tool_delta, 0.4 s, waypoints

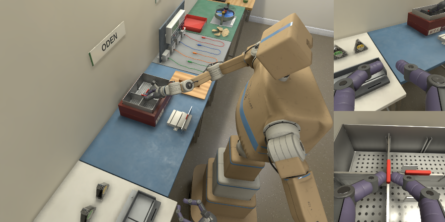R -123 1018 997, -75 58 32, 40 0 92, 4, tips 0 -12 145, 0 8 146. L 69 891 287, -63 34 70, 74 0 67, 18, tips 0 18 146, 0 -17 146. Base. Camera 1150, 1 76 65, 100 -1 0

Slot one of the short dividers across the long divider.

R522500463506500496512t500495501i500509501 L500500500500500500499i500500499 B500500500
